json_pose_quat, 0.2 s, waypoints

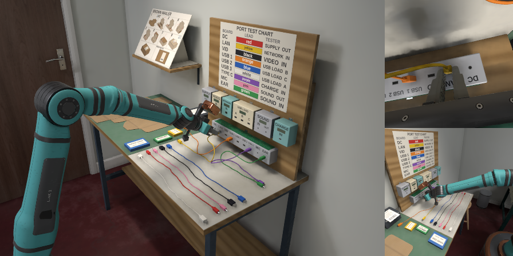R 952 34 85, 83 -8 -56, 9 100 0, 14. Base. Camera -30 -951 781, 58 68 -44, 76 -65 -1
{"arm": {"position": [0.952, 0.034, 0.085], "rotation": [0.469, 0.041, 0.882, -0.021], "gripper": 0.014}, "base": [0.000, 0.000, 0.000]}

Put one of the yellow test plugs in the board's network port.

{"arm": {"position": [0.961, 0.033, 0.086], "gripper": 0.000}}
